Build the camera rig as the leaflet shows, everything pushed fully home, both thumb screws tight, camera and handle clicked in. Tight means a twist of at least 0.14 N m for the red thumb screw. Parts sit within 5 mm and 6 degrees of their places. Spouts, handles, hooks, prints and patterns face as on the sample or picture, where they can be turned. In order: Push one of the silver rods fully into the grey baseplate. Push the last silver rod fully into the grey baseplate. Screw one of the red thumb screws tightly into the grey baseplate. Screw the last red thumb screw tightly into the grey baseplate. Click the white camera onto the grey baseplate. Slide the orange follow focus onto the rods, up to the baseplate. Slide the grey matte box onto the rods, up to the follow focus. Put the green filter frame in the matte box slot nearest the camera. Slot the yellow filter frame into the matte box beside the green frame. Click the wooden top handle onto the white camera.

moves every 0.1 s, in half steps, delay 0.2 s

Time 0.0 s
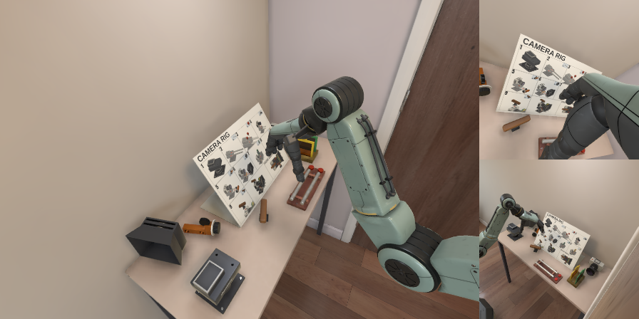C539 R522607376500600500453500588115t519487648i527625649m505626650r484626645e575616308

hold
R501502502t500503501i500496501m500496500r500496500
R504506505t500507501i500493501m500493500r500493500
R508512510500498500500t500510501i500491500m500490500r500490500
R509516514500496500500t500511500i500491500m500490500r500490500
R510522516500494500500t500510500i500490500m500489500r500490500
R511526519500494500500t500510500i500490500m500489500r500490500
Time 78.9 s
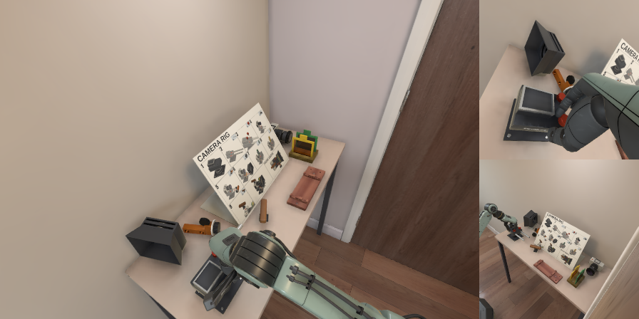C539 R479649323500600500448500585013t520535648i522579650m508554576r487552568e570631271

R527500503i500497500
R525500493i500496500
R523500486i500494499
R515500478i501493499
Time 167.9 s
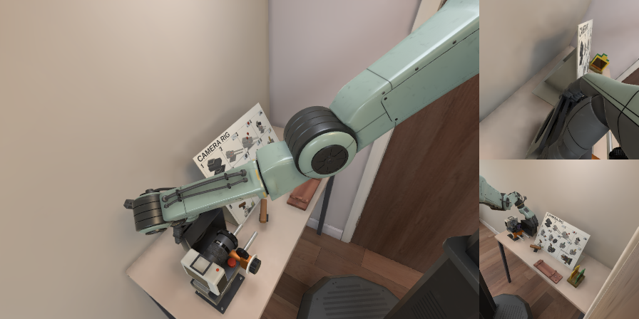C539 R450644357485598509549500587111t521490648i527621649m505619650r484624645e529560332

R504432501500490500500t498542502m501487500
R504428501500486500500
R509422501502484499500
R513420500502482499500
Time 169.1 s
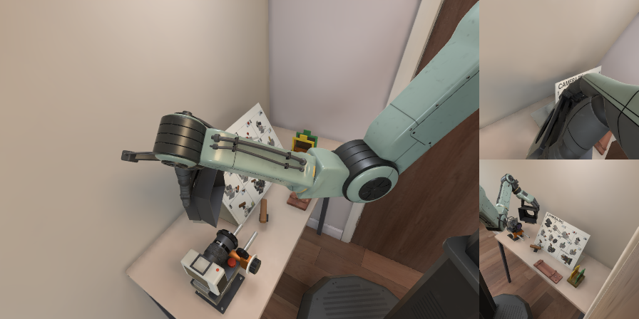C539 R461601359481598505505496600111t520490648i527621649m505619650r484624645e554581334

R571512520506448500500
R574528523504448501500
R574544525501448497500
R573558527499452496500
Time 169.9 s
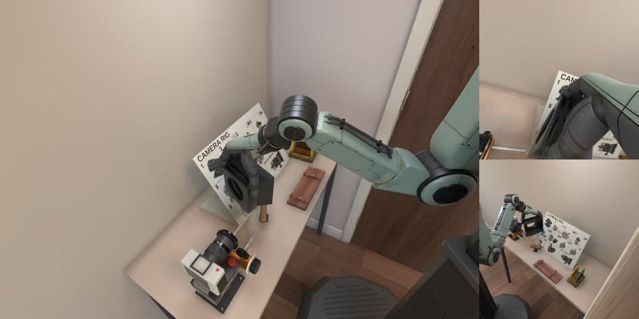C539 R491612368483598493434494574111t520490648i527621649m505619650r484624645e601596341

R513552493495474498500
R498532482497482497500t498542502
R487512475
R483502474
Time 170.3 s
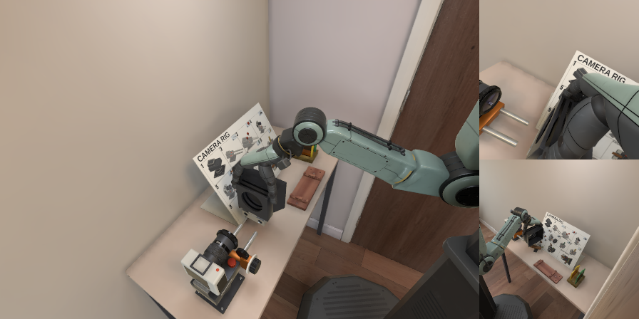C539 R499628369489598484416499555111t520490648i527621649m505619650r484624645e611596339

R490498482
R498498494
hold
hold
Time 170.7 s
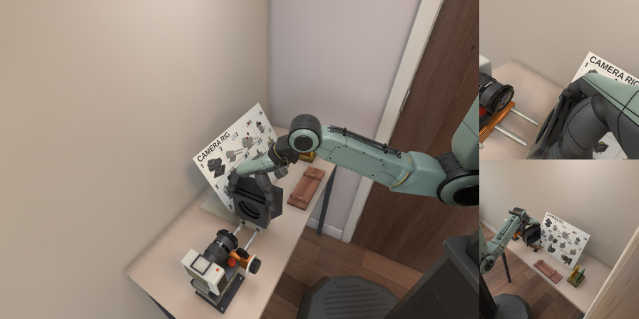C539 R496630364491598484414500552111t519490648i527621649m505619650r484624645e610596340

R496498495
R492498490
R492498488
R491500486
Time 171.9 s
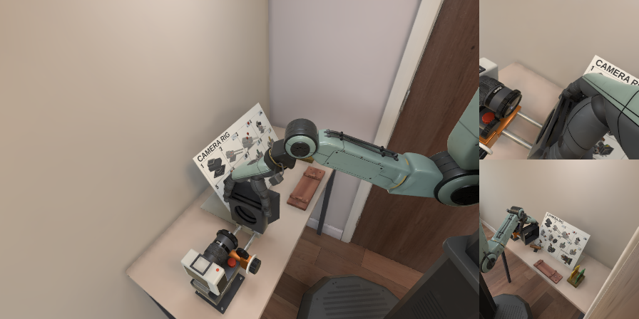C539 R493630360491598484415500552111t518489648i527621650m505619650r484624644e608596340

R495498493492500507500
R494500489488500508500
R491500486486500509500t502543503
R491500486484500510500
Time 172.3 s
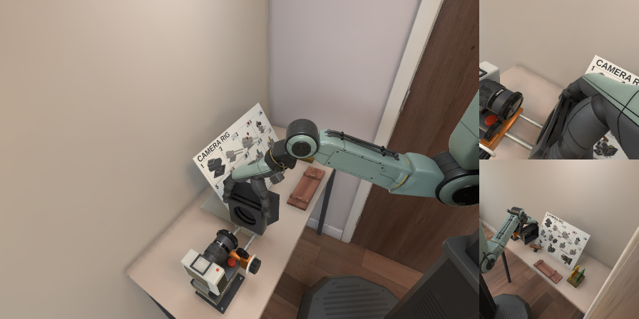C539 R492630358488597480415500552111t518489647i527621650m505619650r484624644e609596340

R492500488484500510500
R494502489488500508500
R497502491489500506500
R497502492
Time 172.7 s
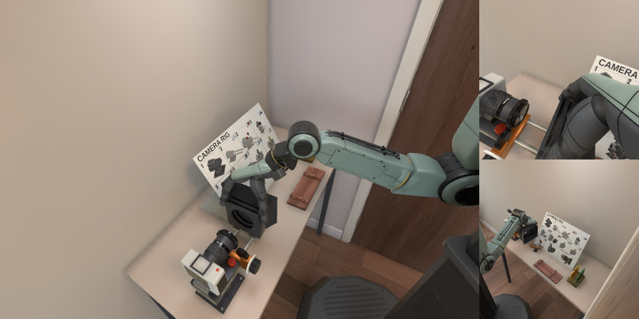C539 R490629356481594471415499552111t518489647i527620650m504618650r485624644e610596340

Rt503543503i500476503m502487501r497493502
hold
hold
R500502500498500501500t501522503i500488502m501494500r499497501
R501496502500500500500t500501500i501500500m500500499r501500500
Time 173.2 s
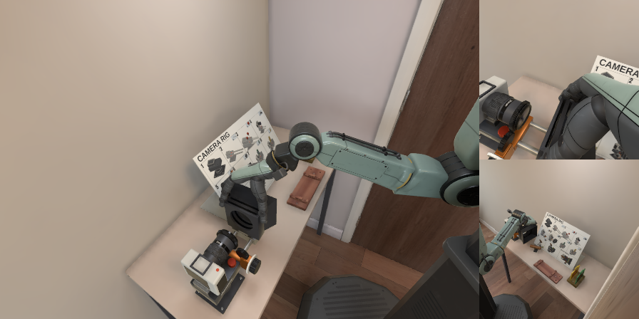C539 R490629355479593469415498553111t518489647i527620650m504618650r485624644e611596339

R500480500t500499500i500501500m500501500r500501500
R500464500m500501500r500501500
R501458502i500501500m500501500r500502500
R503464503t500499500m500501500r500502500
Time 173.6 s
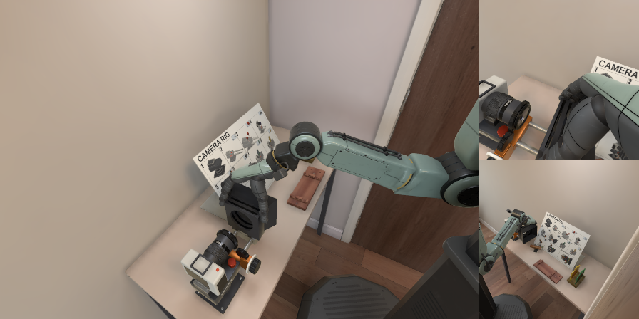C539 R490629355479593470415498553113t518488647i527621650m504619650r485625644e611596339

R505472509t500496499i500505499m500506500r500504500
R508476516501502497500t501494498i500508497m501509498r499506498
R512480528503502497500t501494497i500508496m501510497r499505498
R518484538505502496500t501496498i500506497m501506497
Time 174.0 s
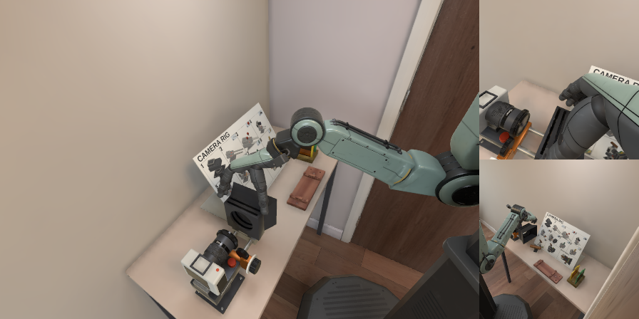C539 R490619356479593469415498553115t518486647i527623649m504622650r485628644e609596340

R526492550504504494500t500499499i501508497
R531498559504504494500
R533516556506504494500i501505497
R532534550506504494500t500503501i500492503m500499501r500498501
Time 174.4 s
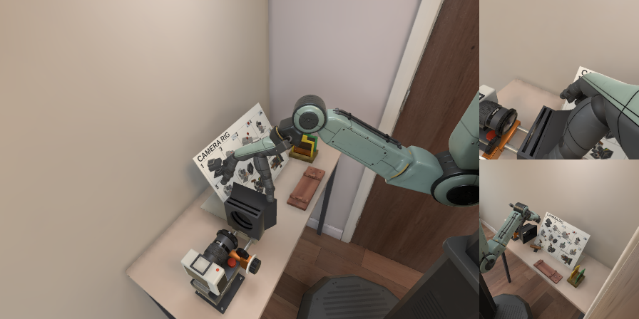C539 R494616363481594472416499554115t519481645i527627648m505631647r484632642e608596340

R528554539506504494500t500506503i500488504m500495503r500494503
R523570528506504494500t500509504i500486504m500492503r500491503
R517580513507504495500t500510503i500490501m500489502r500490502
R512582504505504496500t500510502m500489501r500490501
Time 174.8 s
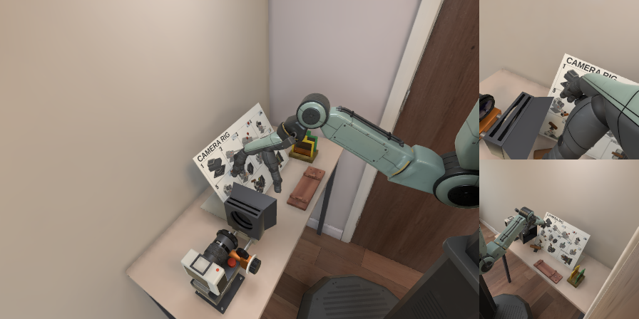C539 R502623376485596476418501557115t519484646i527626649m505630648r484630643e611596338

R504580494503502497500t500507502i500496501m500499501
R500574487504502499500t500500499i500501500m500499500r500499500
R496564482t500501500i500499500r500499500
R493552479t500514502i500492501m500494500
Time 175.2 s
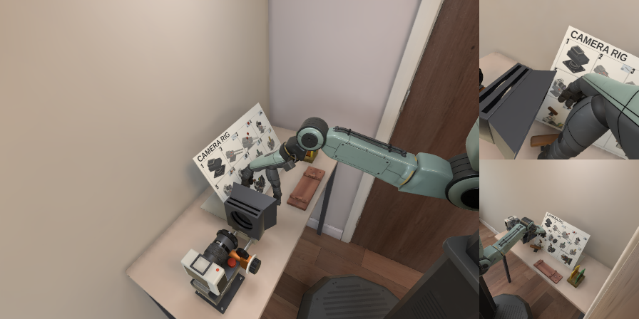C539 R504641377487597480419502559102t519495649i527615650m505619650r484618646e615596336

R491538480t500499500i500501500m500499500
R490526482t500500499i500501500m500499500
R488514483t500510500i500494500m500496500
R487506481t500496499i500502499m500499500
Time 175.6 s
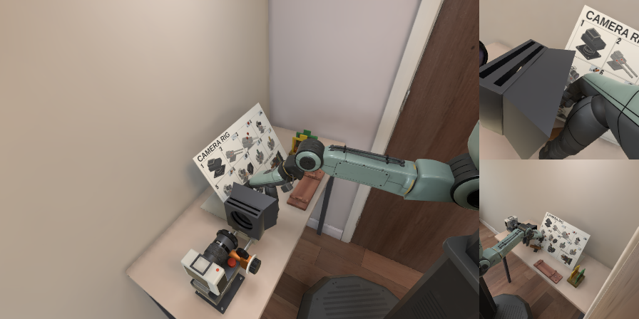C539 R503653373488597481420501559092t519503651i527611651m505616650r484617645e616596336

R486502479t500495499
R486504479
R486504479t501496499i500504500
R486504479t501497499
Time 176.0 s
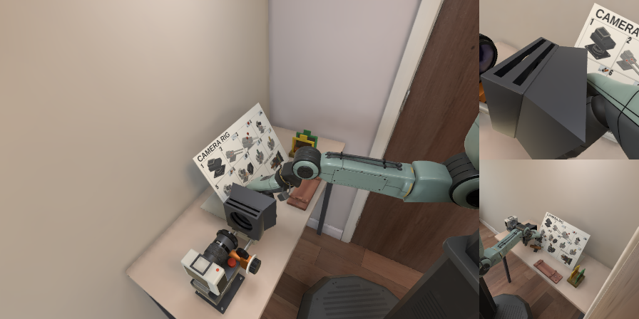C539 R500656370488597481420501559092t519502650i527612650m505615650r484617645e615596338

R482504472
R478502467t501498500
R475500466t502499500i501500500
R479500469i501499500
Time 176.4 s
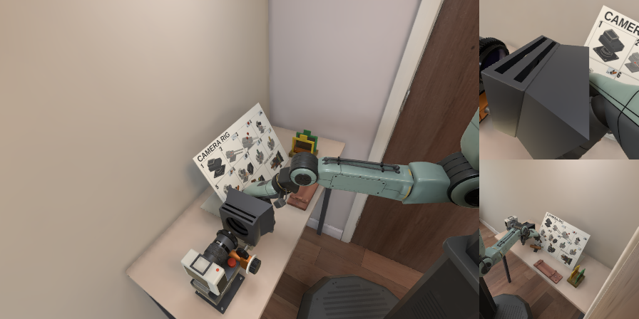C539 R497656364487597481420501560102t519496648i526617650m505616650r484617645e614596339

R484502472t502500500
R486500477i501499500
R486500479t502501501i502499500
R483500476
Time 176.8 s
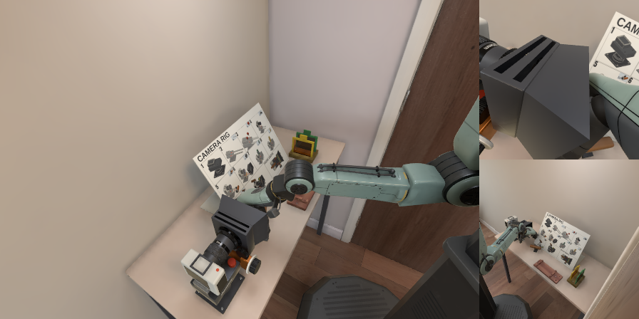C539 R492657358487597481420501560102t519495648i526617650m505616650r484617645e611596340

Rt507501501
R485500482t510501501i508498501
R485500482t512501501
Rt514501501i509497501
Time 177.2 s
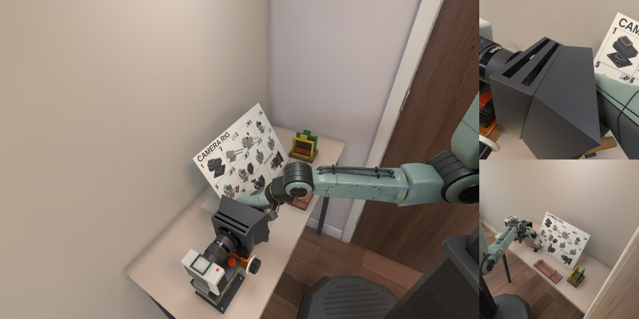C539 R492656356487597481421501561102t512496648i522617649m505616650r484617645e611596340

R486500484t515498501i510499502m500503500r500502500
R493500492502498499500t516497501i509500502
R501498502502500499500t517497501i509500502
R508490512t517498500i510498501
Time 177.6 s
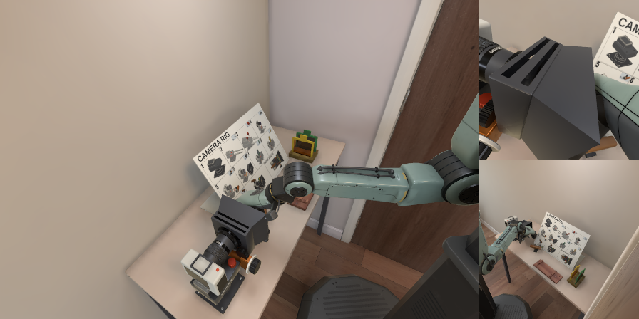C539 R492656356487597481421501561102t513496648i522618649m505616650r484617646e611596340

R517482524
R527480539t502502501i499499501m500499500
R535484551t494499500i495501499m501500500
R530494549503500497500t491500500i494500499
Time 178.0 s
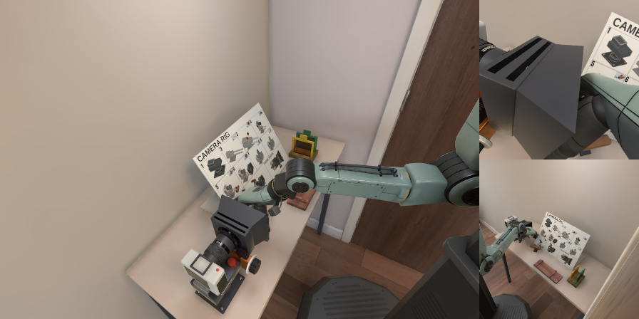C539 R494655359487597481420501561105t527494649i533618651m505618650r484619646e613596339

R520500538t495499499i497502499m500501500
R509502518i499506498
R501502504502500499500
R500500500
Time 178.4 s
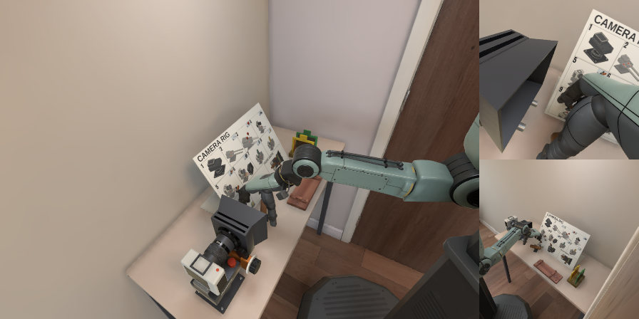C539 R500653370488598482420501560103t520494649i527615652m506618650r484619646e615596338

hold
Ri500503498
R499500498i499504498m500493499r500499500
Rt500498500i497506498m500467491r499478498
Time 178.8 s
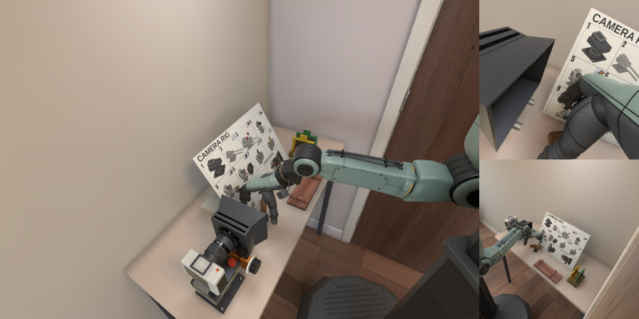C539 R501653370488598483420501561105t520493649i527616652m505619650r484619646e616596337

Rt500495499i495509497m501442467r501443479
Rt500494499i494510497m503447448r502435450
Ri497508497m499471457r502459443
Rr502486462
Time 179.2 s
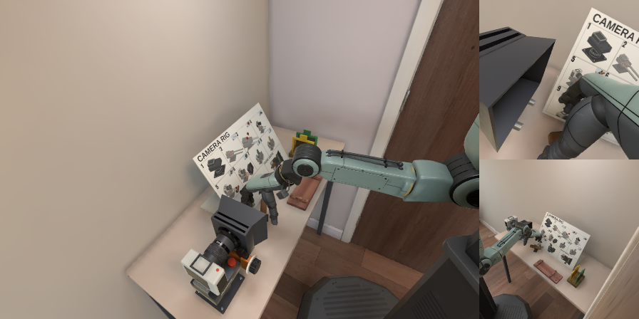C539 R501653370488598483420501561089t520491648i524617651m508582638r484590641e616596338

Ri498502499m501497492
Rm501499493r501500493
Ri499500500
Rm500500497
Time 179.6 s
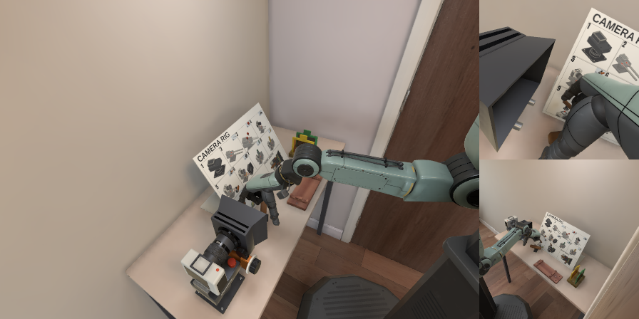C539 R501653370488598483420501561083t520487647i521625648m507553595r487548585e616596337

hold
R501500502t500501501i500493502
R505498509t500504501i500490502
R514494521t500508501i500488501
R527490539502498499500t500510501i500489500
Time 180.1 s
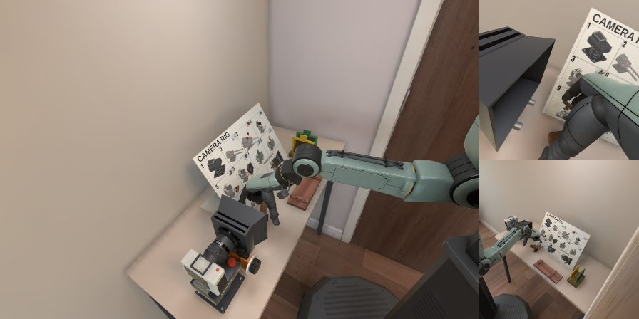C539 R501653370488598483420501561082t520487647i520624649m508552589r487549580e616596337

R538484559t500511501i500490500
R547478573503500497500i500490500
R552474581505500496500t500505499i500490500
R553472583505498496500t500503498i500489500
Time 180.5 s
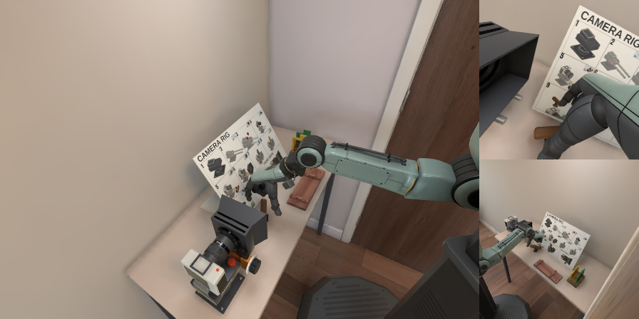C539 R506651379489598483420501560063t520498650i520608650m508552589r487549580e617596336

R555470585505498496500t500506499i500489500
R556470586505500496500t500508500i500489500
R553472585505500496500t500510500i500495500
R553472585505498496500t500511500i500496500
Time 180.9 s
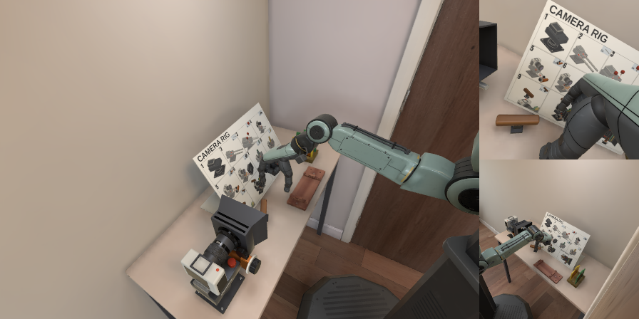C539 R517645395490599486419501559051t520504649i520596650m508552589r487549580e614596334

R554472587505498496500t500511500
R554474587505500496500t500511500
R554476587505500496500t500506499i501492498r500500499
R554478587506498494500t500499500i499500500
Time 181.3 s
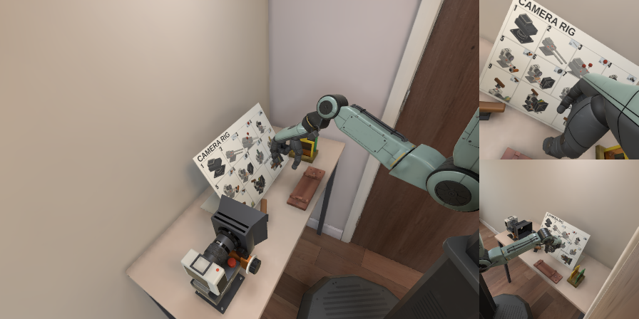C539 R529639414492599489419500558035t520516649i520588650m508552589r487549580e608596338

R554478587t499500500
R554480587505500496500t500506500i500497500
R553482590505500496500t501519496i502483496m500500497r499500497
R553484590505498496500t500501500i500501500m500501500r499500500
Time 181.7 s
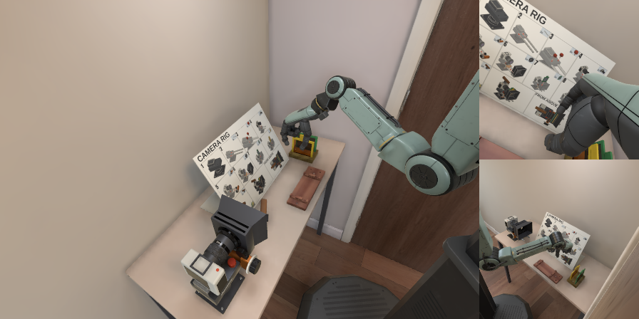C539 R543633436495600493418500557028t520522649i520586650m508552589r487549580e603596349

R553486590505498496500r500500501
R551494586506500494500m500500502
R547498581507500495500
R537504563505498496500
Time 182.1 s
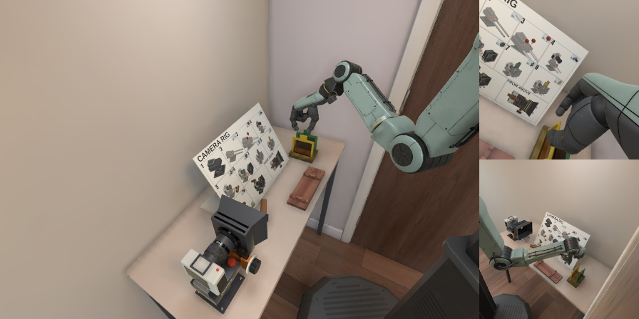C539 R555629457497600496417500556021t520528648i520583650m508553589r486549579e602593364

R524512545503498497500
R512520523
R505526507
R500518500
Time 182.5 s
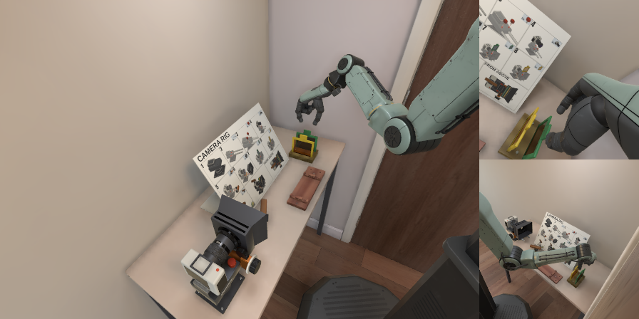C539 R563631472500600499417500555025t519525649i520587650m508552589r487549580e602590376

hold
R500500500502500499500
hold
hold
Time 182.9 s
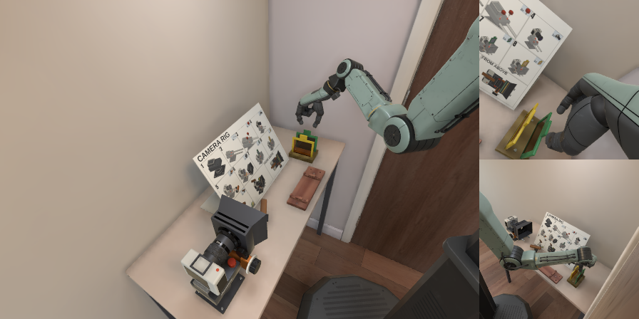C539 R564634473500600499417500556025t519525649i520587650m508552589r487549580e602590376

R499512498
R499526498
R500534500
R500536500
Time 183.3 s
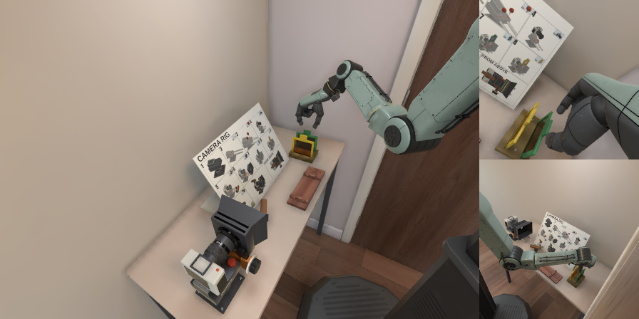C539 R564636472500600500417500556025t519525649i520587650m508552589r487549580e602590375

R500530500
R500522500
R500514500
hold
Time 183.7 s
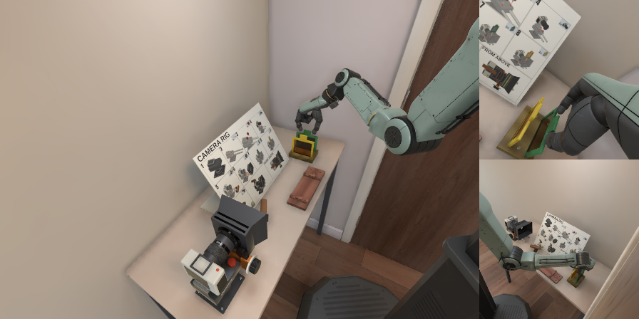C539 R564643473500600500417500556025t519525649i520587650m508552589r487549580e602590375

hold
Rt500502500i500499500
Rt500506500i500496500
Rt500509500i500492500
Rt500507500i501490500
Ri500495500
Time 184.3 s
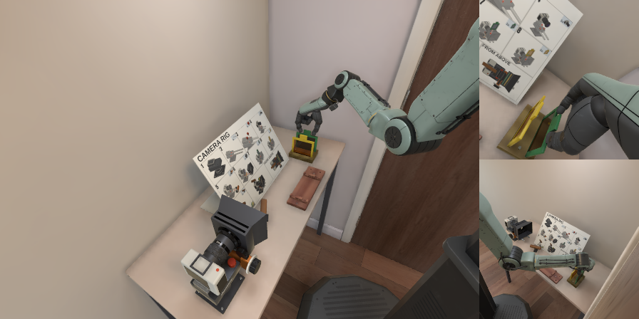C539 R564645473500600500417500556023t519527649i520585650m508552589r487549580e602590375

Rt500504499i500496499
Rt501510497i501491497m500500497r500500497
Rt501515496i502486496m500500496r500500496
Rt501515496i502486496
Rt501516496i502485496m500500496r500500497
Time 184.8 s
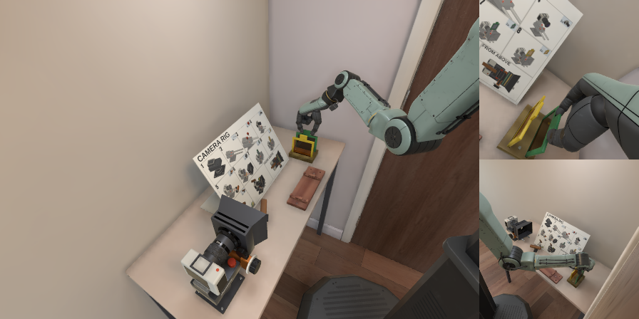C539 R564644473500600500417500556015t519532649i520580650m508552589r487549579e602590375

Rm500500496r500500497
Rm500500496r500500497
Rt502515496m500500496r500500497
R500498500m500500496r500501497
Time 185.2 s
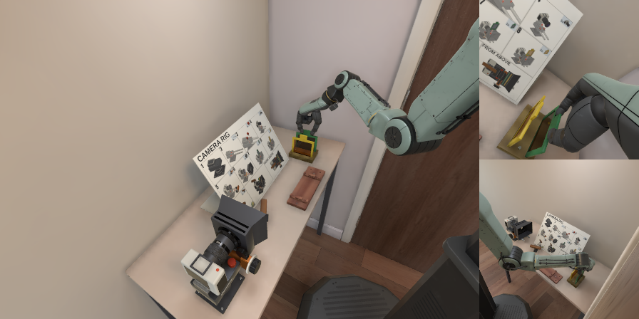C539 R564645473500600500417500556014t519533648i520580650m508552583r487549574e602590375

R500482500
R500458500m500501497r500501497
R499432498
R497412497
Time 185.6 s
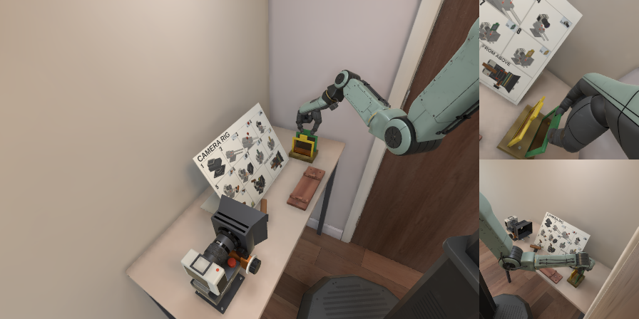C539 R564643473500600500417500556014t519533648i520580650m508552578r487550571e602590375

R493400492m500501499r499502499
R486396486
R476400474
R466410459
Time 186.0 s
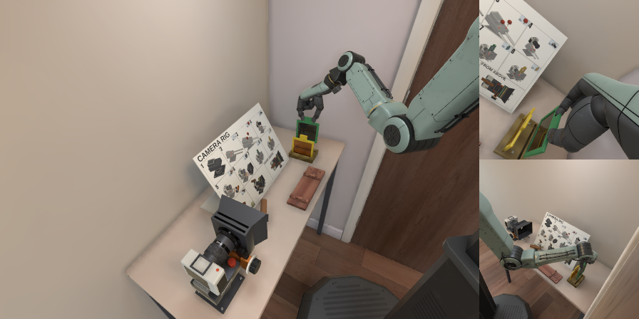C539 R563625472500600500417500556015t520533648i520580650m508554576r487551568e602590376

R456426441
R445444428
R440462419
R438474414
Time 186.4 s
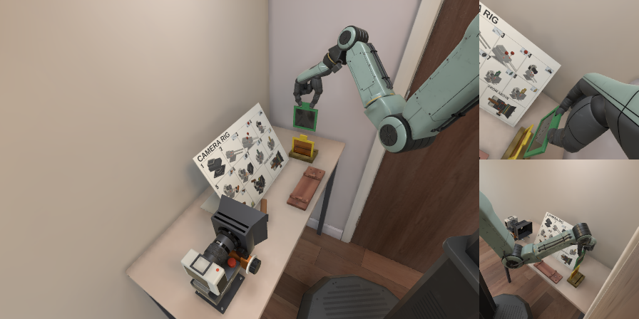C539 R556605463500600501417500556015t520533648i520580650m508554576r486552568e599590376

R439482411
R439488411
R441490411500500500500
R441490411
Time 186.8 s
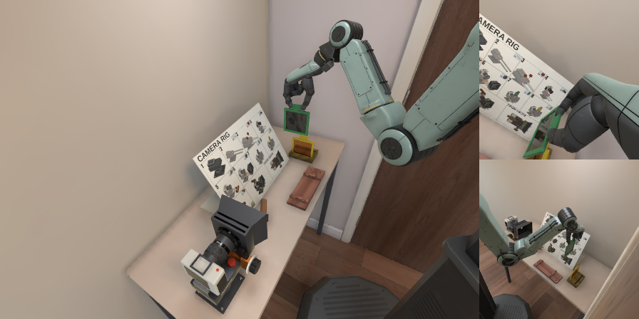C539 R543598444500600501417500556015t520533648i520580650m508554576r486552568e596592367

R441492411
R443492410
R443492410
R445492409
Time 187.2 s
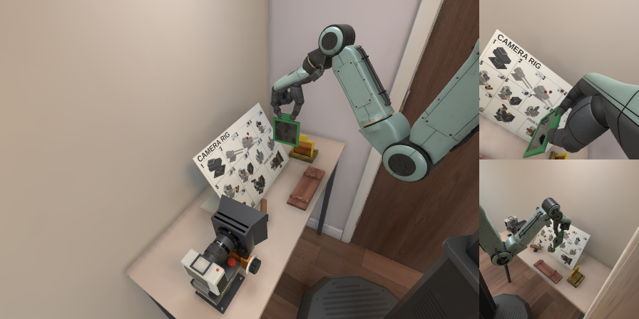C539 R531596426501600501417500556015t520533648i520580650m508554576r486552568e595594357

R445490409
R444490407
R445490409
R445488409
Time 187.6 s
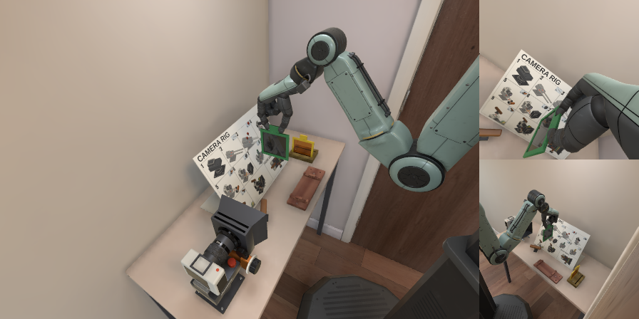C539 R517594403501600501417500556015t520533648i520580650m508554576r486552568e594595351

R445486409
R445486409
R447488409
R447488409
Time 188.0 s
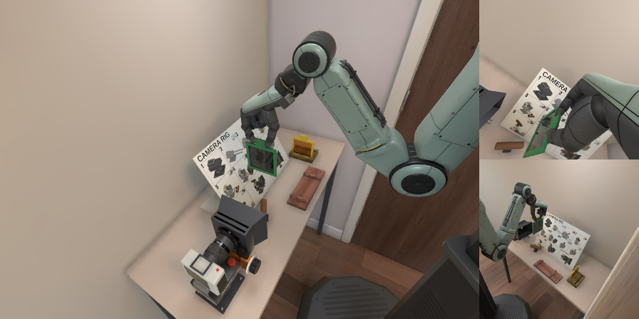C539 R505591382501600501417500556015t520533648i520580650m508554576r486552568e589594347

R447486409
R449486408
R450490412
R454496417
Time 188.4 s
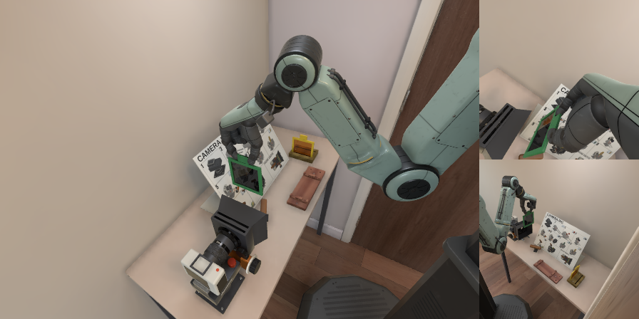C539 R493589362501600501417500556015t520533648i520580650m508554576r486552568e580593343

R464506434
R477516457
R489526481
R498530494
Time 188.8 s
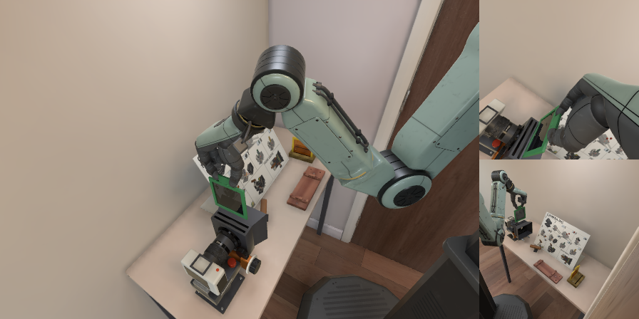C539 R482588343501600501417500556015t520533648i520580650m508554576r486552568e571590337

R502522499
R500508500501500502500
hold
hold
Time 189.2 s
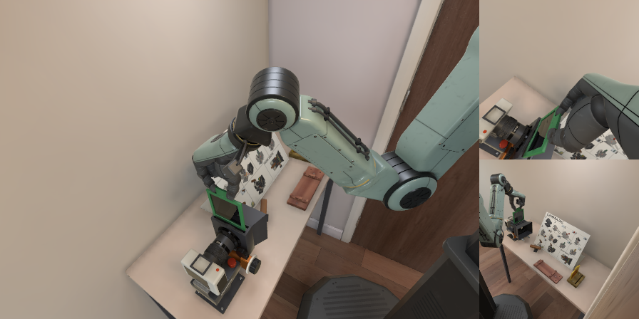C539 R481594341501600501417500556015t520533648i520580650m508554576r486552568e574591336

R501504502498500501500
R503510503
R503514503
R503516501
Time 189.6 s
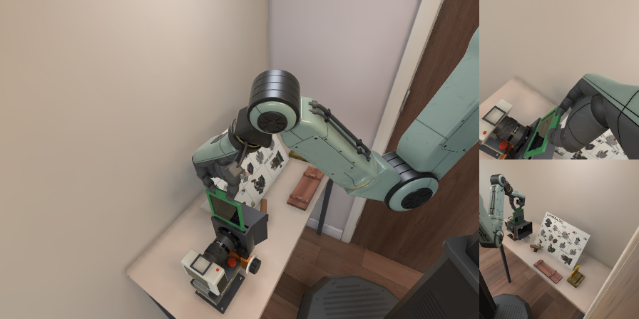C539 R481594341500600501417500556015t520533648i520580650m508554576r486552568e575591336

R500516500
R500514500
R500512500
hold
